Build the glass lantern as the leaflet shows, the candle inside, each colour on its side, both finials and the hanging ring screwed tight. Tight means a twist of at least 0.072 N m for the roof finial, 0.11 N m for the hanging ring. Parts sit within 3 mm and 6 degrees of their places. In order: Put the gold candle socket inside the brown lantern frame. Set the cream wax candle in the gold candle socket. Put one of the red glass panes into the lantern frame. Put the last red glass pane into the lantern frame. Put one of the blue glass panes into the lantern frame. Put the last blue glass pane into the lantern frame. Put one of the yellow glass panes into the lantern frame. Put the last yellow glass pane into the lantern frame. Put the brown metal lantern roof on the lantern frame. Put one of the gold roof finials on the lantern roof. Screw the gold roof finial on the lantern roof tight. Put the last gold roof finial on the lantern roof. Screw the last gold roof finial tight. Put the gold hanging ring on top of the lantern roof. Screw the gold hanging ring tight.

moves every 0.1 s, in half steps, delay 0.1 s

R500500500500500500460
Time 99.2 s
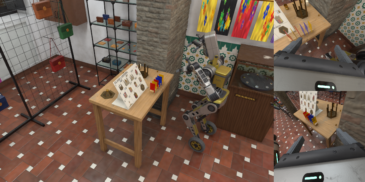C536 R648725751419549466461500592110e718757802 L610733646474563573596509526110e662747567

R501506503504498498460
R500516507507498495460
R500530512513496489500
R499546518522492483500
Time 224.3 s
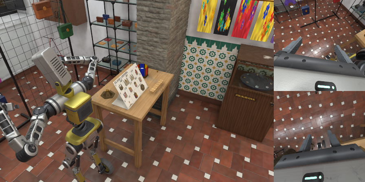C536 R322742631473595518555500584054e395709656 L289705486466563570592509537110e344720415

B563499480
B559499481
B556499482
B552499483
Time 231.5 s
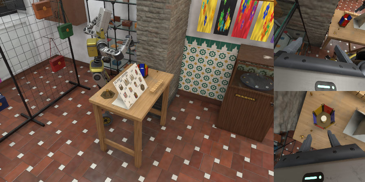C536 R497742747532595504514500401054e456709679 L427706877572563470455509411110e334720893

R499500497 B500500438
L501500498 B500500432
B500500429
B500500429
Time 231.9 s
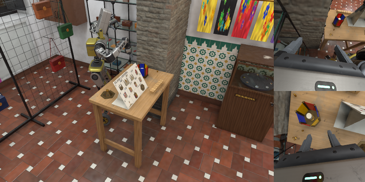C536 R486742724532595497492500400054e428709665 L445706867564563456437509423110e361720903

B500500433
B500500439
B500500448
B500500459
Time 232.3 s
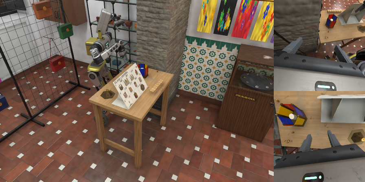C536 R471742705531595491473500404054e404709660 L460706853553563444423509437110e384720906

L499500502 B500500473
R501500503 B500500487
R502500504
L499500502
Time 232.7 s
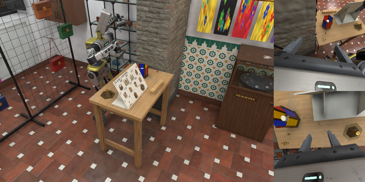C536 R465742700530595489466500406054e397709659 L464706848549563440419509442110e390720906

hold
hold
hold
R491508488
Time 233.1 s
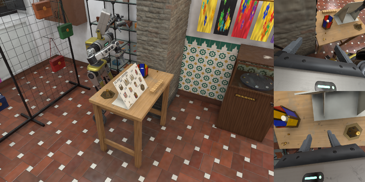C536 R466742700530595489466500406054e398709659 L464706848549563440419509442110e390720906

R479518472
R464530451
R450540434500502500500
R443546427
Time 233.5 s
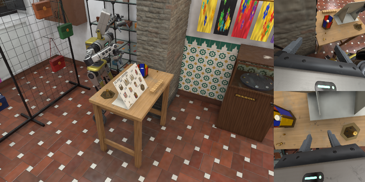C536 R458748690530595489465500406054e384714657 L464706848549563440419509442110e390720905

R442546425
R444546426
R444546426498502499500
R444548426
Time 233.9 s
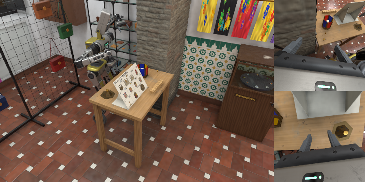C536 R447758675530595489465500406054e367719658 L464706848549563440419509442110e390720906

R444546426
R442546425500502500500e426508531
R443546427e438510531 Le501502503
R449544433
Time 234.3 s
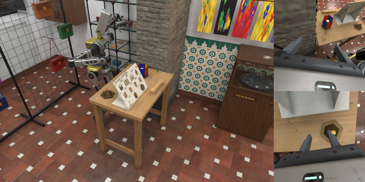C536 R435768659530595488464500407054e348721664 L464706848549563440419509442110e390720906

R457540443
R471536462
R486530480
R495522493
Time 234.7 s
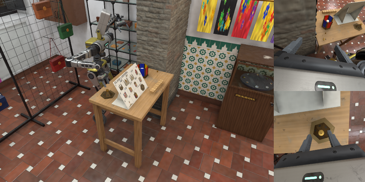C536 R427777648531594488464500407054e340721669 L464706848549563440419509442110e390720906

R498516499
R500508500
hold
hold
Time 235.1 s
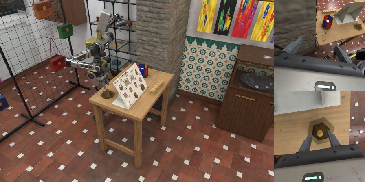C536 R427780647530594488464500407054e340721669 L464706848549563440419509442110e390720906

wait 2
R500506500
R500516500
R500530500
R500540500
R500542500500502500500
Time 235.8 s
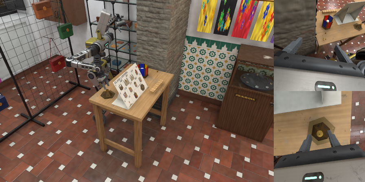C536 R427784647530594488464500407054e340720668 L464706848549563440419509442110e390720906

R502536501
R502526501
R500516500
hold
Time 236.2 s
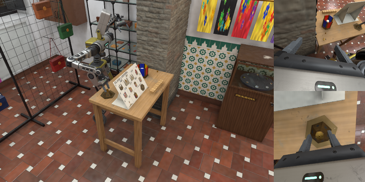C536 R427791648530595488463500407054e342720667 L464706848549563440419509442110e390720906

hold
R500500500500500500460
R500500500500500500460
R500500500500500500464
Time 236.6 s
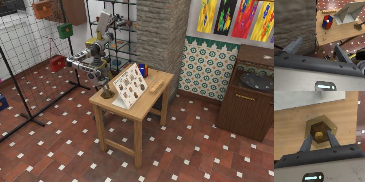C536 R427792648530595488463500407027e342720667 L464706848549563440419509442110e390720906

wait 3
R500496500
R499488502e495506501
R503478506e494506503
R505470515e496502502
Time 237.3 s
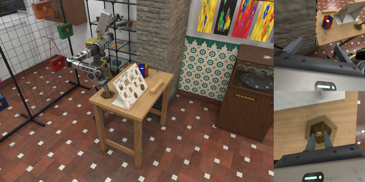C536 R427791648530595488463500407026e342721668 L464706848549563440419509442110e390720906

R515464534500502500500e503500499
R525462556e511500493
R534462573500502500500e522500485
R538460582500504500500e534504481
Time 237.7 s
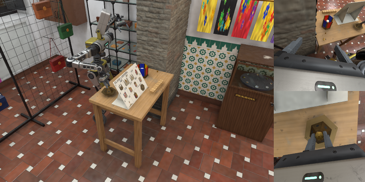C536 R431783657530595487462500408026e344721666 L464706848549563440419509442110e390720906

R540460586500504500500
R540460586501504498500
R538460587501504498500
R538460587500504500500
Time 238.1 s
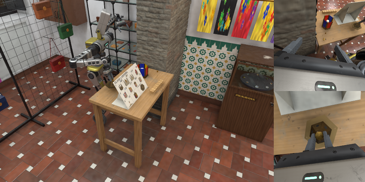C536 R438775674530594486459500409026e352721662 L464706848549563440419509442110e390720906

R540462586500504500500
R541462584502504501500
R545460582502504501500e617472489
R552462574500504500500e624466502
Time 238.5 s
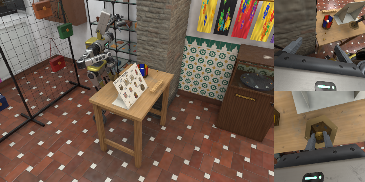C536 R448765695529595486456500410026e381717656 L464706848549563440419509442110e390720906

R563464567500504500500
R572466560501504498500
R580468553501504498500
R582468550500504500500
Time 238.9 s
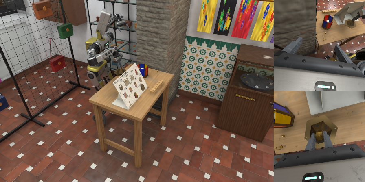C536 R460758708529595484453500412026e401712659 L464706848549563440419509442110e390720906

R585468549
R584468551501502498500
R582468550501504498500
R583466548499504497500
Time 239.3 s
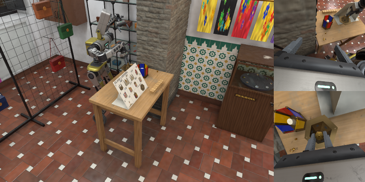C536 R479751720528595484451500413026e422708670 L464706848549563440419509442110e390720906

R583466548499504497500
R585468549501504498500
R585468549500504500500
R581468547
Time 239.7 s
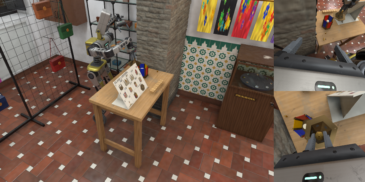C536 R499743732527595483447500415026e440703689 L464706848549563440419509442110e390720906

R574478543499502497500
R565490535499504497500
R548512525
R530532515499502497500
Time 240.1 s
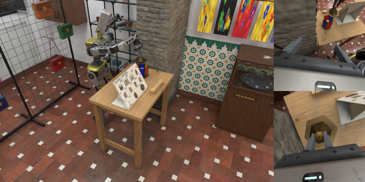C536 R513740741527595482445499416026e447701702 L464706848549563440419509442110e390720906

R514546504501502498500
R504550498500502500500
R501544498500502500500
R500532500
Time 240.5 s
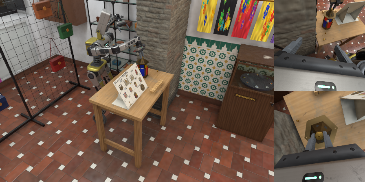C536 R517750743527594481444499417026e449707705 L464706848549563440419509442110e390720906

R500522500
R498514499
R498506499
hold
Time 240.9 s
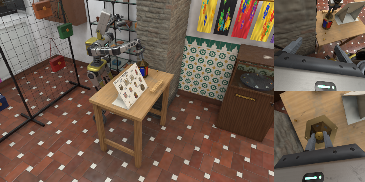C536 R517755743527595481444500417026e450708704 L464706848549563440419509442110e390720906

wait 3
R500502500
R500504500
R500508500
R500510500
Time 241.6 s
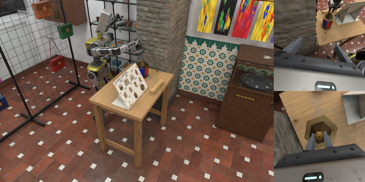C536 R517756743527595481444500417026e450709704 L464706848549563440419509442110e390720906

R498510499
R498510499
R500510500
R500510500
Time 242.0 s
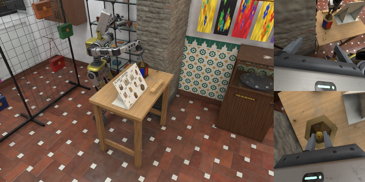C536 R517758743527595481444500417026e450710704 L464706848549563440419509442110e390720906

R500510500
R500508500
R500504500
hold
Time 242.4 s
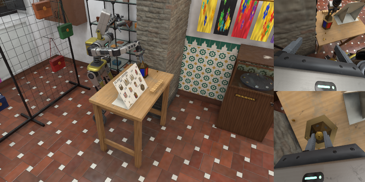C536 R517760743527595481444500417026e450711704 L464706848549563440419509442110e390720906

hold
R500502500498500499517
hold
R500502500500500500500
hold
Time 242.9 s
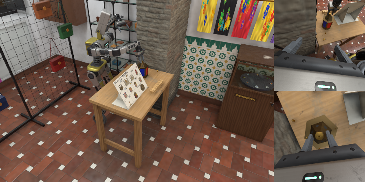C536 R517760743527594481444500417043e450711704 L464706848549563440419509442110e390720906

hold
hold
R500490500
R500480500
R499466502500498500500
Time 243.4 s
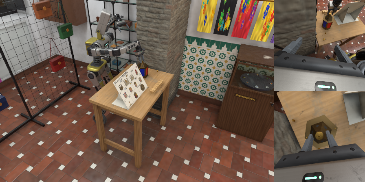C536 R517758743527594481443500418043e450710704 L464706848549563440419509442110e390720906

R499456502500496500497
R499456502502490501500
R500462500501482503500
R497472498501478503500
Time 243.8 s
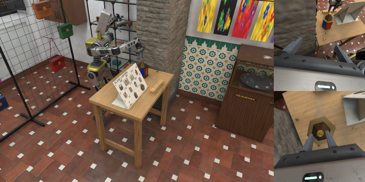C536 R517749743528595484450500413040e449706703 L464706848549563440419509442110e390720906

R490482494500474504500
R481490489499470506500
R472498484499466506500
R468506479499466506500
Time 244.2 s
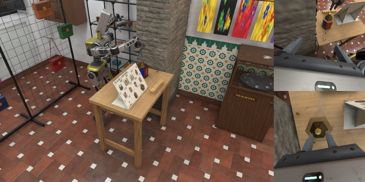C536 R513747741527596489471497404040e446705698 L464706848549563440419509442110e390720906

R465512477497466505500
R463512476496464507500
R463510476496464507500e473502459
R463510476498464508500
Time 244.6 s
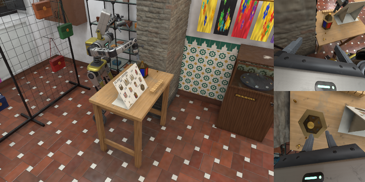C536 R506749736525597493495495400040e442707690 L464706848549563440419508442110e390720906

R461512475498464508500
R463512476496464507500
R463510476497464505500
R463510476497464505500
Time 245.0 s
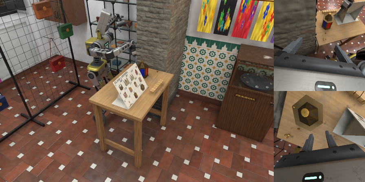C536 R497751730522598498527492404040e435709680 L464706848549563440419509442110e390720905

R461512475496466507500
R461512475496466507500
R463512476498464508500
R463510476498464508500
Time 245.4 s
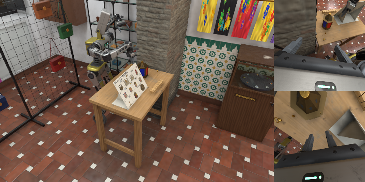C536 R488754724517599501552492415040e428711674 L464706848549563440419509442110e390720905

R461510475496464507500
R461510475496464507500
R462510473496466507500
R462512473496466507500
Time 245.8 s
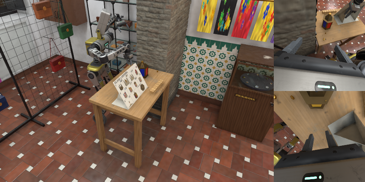C536 R481756719512599502571493430040e423712670 L464706848549563440419509442110e390720905

R461512475496464507500
R463510476497464505500
R464510474497464505500
R462510473496464507500
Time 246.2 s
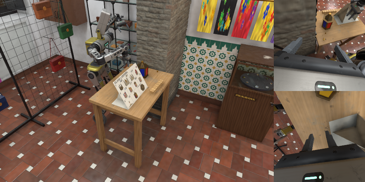C536 R472758714508600502588494453040e416714665 L464706848549563440419509442110e390720905

R461510475498464508500
R463510476498466508500
R467510476497470505500
R475508483497478505500
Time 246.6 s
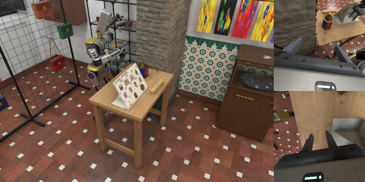C536 R463761707502600501598498481040e408716661 L464706848549563440419509442110e390720905

R484504488498486503500
R494502494499492502500
R498500499
hold
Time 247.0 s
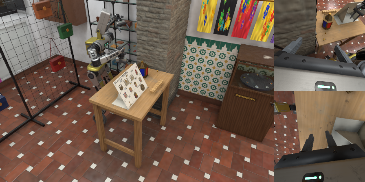C536 R461761706500600500599500488040e406717661 L464706848549563440419509442110e390720905

hold
B500500501
B500500507
B500500517
B500500530
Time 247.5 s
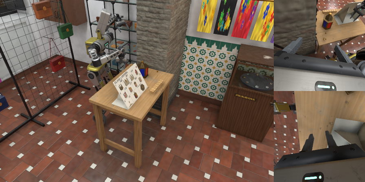C536 R463761708500600500600500490040e409717661 L462706850551563441420509440110e387720906

R502500501 L499500502 B500500541
B500500551
B500500560
B500500567
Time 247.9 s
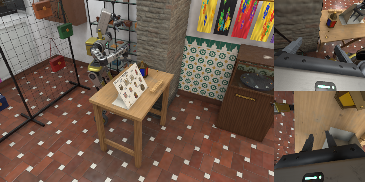C536 R473761718500600500600500503040e422717664 L454706859558563448429509430110e374720905

L499500502 B500500572
R499500502 B500500574
B500500575
B500500573
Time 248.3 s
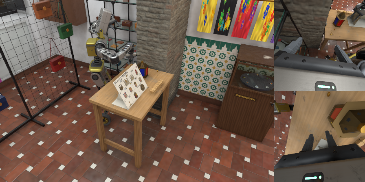C536 R486761739500600500597500525040e448717675 L436706873568563462446509416110e349720899

B500500570
B500500564
B500500557
B500500548
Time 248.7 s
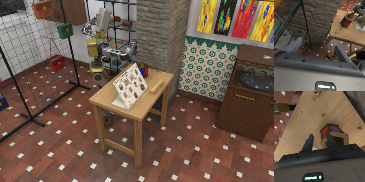C536 R494761763500600500589500546040e475717694 L415706881575563479466509406110e322720886

R501500498 L501500498 B500500538
B500500526
L503500499 B500500513
R501500498
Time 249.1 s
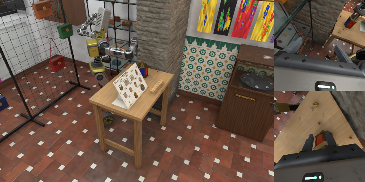C536 R496761772500600500584500554040e482717702 L407706883576563485474509404110e314720880

hold
hold
hold
R501516498
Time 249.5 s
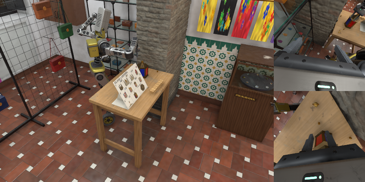C536 R496761772500600500584500554040e482717702 L407706883576563485474509404110e314720880

R500538496
R499566495500502500500
R501586494500504500500
R502590492
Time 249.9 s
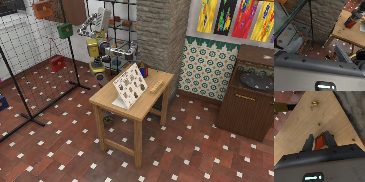C536 R496772771500600500585500553040e482720701 L407706883576563485474509404110e314720880

R501580494500502500500
R500560496
R499542497
R500526500
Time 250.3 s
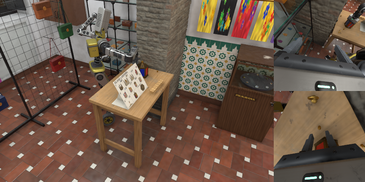C536 R497789770500600500586500552040e481727700 L407706883576563485474509404110e314720880

R500516500
R500508500
hold
hold
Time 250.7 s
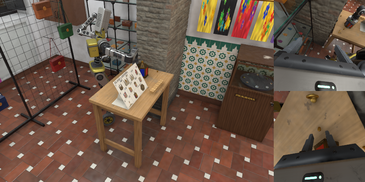C536 R497791770500600500586500552040e481728700 L407706883576563485474509404110e314720880

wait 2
R500506500
R500516500
R499530502
R499538502
R500538500
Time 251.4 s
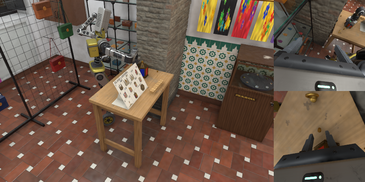C536 R496796770500600500586500552040e481731701 L407706883576563485474509404110e314720880

R500534500e501508503
R499526502e502502504
R501514503501502498500
R502506501
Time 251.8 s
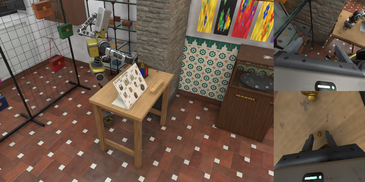C536 R496803770500600500586500552040e481732701 L407706883576563485474509404110e314720880

R500502500
hold
R500500500500500500460
hold
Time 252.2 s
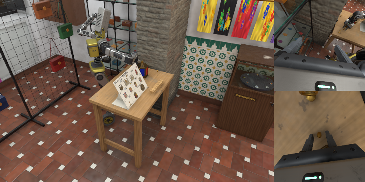C536 R496803770500600500586500551040e481732701 L407706883576563485474509404110e314720880

hold
hold
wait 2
R500494500
R500486500
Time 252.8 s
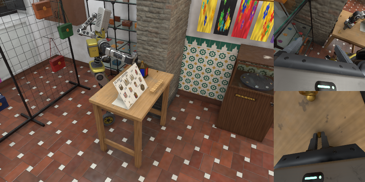C536 R496803770500600500586500551014e481732701 L407706883576563485474509404110e314720880

R500474500
R500458500500498500500
R500436500500496500500
R501418498499494502500
